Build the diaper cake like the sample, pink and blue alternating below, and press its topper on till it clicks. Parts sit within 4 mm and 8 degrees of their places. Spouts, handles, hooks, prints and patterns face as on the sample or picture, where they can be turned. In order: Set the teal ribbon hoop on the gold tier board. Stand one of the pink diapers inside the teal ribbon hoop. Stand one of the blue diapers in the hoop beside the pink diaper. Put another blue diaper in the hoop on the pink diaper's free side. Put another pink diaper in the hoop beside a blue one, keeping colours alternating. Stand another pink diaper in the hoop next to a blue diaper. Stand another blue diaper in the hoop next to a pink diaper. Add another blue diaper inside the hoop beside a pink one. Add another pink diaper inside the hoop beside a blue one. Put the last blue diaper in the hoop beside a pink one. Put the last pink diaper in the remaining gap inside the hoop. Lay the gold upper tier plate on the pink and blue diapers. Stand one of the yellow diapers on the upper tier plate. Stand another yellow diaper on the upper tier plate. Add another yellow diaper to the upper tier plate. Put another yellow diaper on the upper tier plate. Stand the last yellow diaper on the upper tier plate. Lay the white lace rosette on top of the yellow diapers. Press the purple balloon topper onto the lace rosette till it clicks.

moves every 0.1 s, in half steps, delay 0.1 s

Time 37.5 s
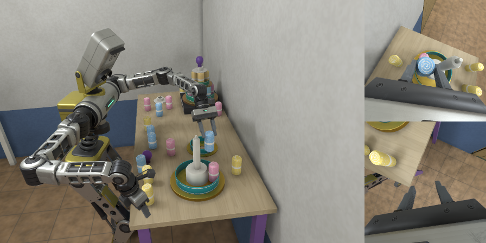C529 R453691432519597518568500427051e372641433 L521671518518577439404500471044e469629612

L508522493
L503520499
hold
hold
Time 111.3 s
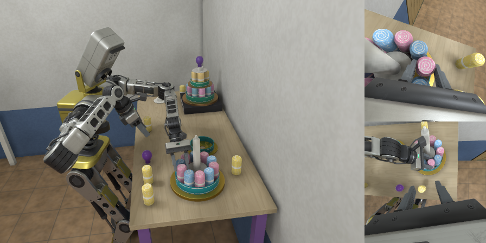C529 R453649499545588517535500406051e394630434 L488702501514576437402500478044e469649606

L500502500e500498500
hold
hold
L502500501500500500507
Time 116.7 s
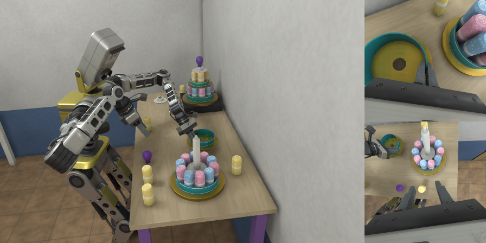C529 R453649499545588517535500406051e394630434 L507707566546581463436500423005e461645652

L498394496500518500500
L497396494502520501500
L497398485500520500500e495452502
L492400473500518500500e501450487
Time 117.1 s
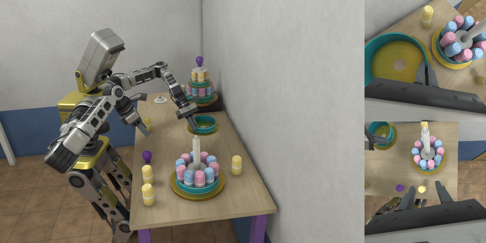C529 R453648499545588517535500406051e395630434 L506684564539581456426500433005e459634655

L488408456500518500500
L483416440500520500500
L480428426500520500500
L478440416500518500500
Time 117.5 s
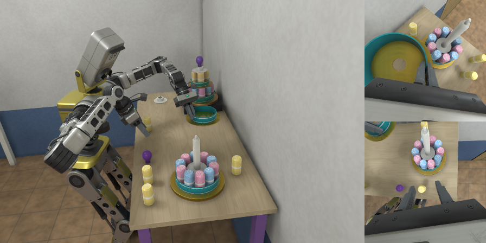C529 R453649499545588517535500406051e394630434 L503664554532581451417500445005e460625650

L478450409501518498500
L475456406499518497500
L474458405498518499500
L474458407500518500500
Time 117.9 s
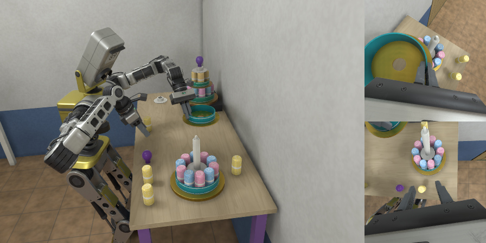C529 R453648499545588517535500406051e394630434 L498654533525581447410500457005e465620634

L474462405500520500500
L474470405498520499500
L478486414498516499500
L481504427498514499500
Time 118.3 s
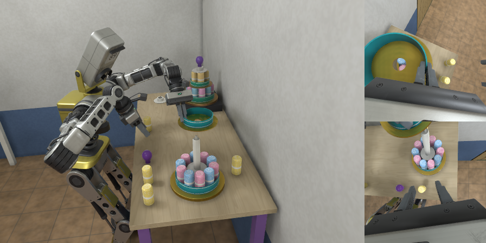C529 R453648499545588517535500406051e394630434 L492646513517581444404500471004e466617614

L487526454500510500500e497510464
L494540478500508500500
R500500500 L498536495
L498526499
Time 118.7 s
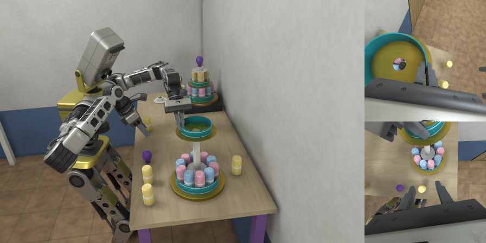C529 R453648499545588517535500406051e394630434 L490652504512581443402499478004e466619604

hold
L500502500
hold
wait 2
L501508503
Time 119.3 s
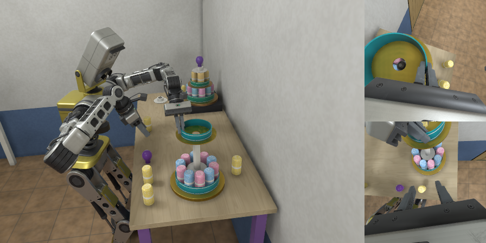C529 R453648499545588517535500406051e394630434 L490655504512581443402499478004e466621605

L501518503
L501526503
L502530501
L500540500
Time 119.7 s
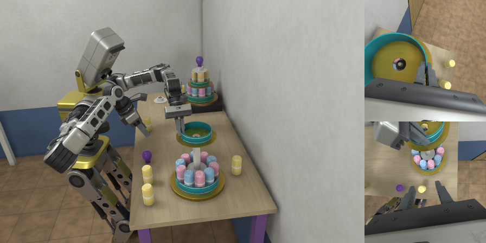C529 R453648499545588517535500406051e394630434 L490659504512581443402499478004e467622605

L500548500
L500552500
L499554502
L500554500
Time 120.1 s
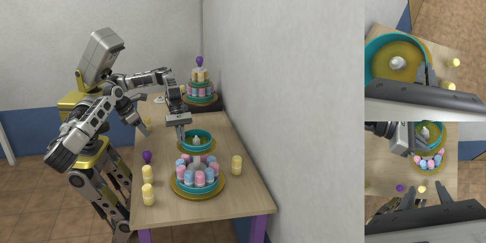C529 R453648499545588517535500406051e394630434 L490670504512581443402499478004e468627606

L500552500
L500552500
L500554500
L500552500
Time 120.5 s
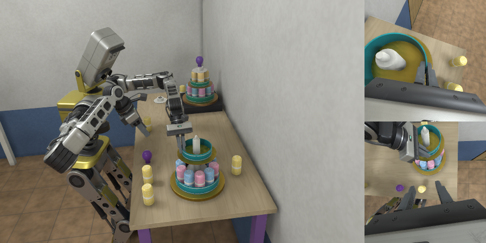C529 R453648499545588517535500406051e394630434 L490682504512581443402499478004e469633606

L500548500
L500536500
L500526500
L501518503
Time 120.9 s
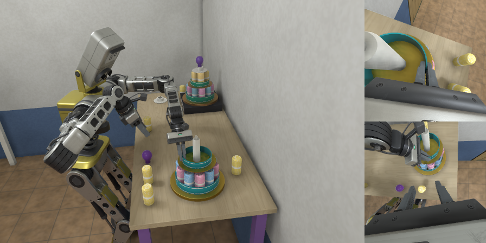C529 R453648499545588517535500406051e394630434 L490691504512581443402499478004e469638606

L501514503
L500506500
hold
hold
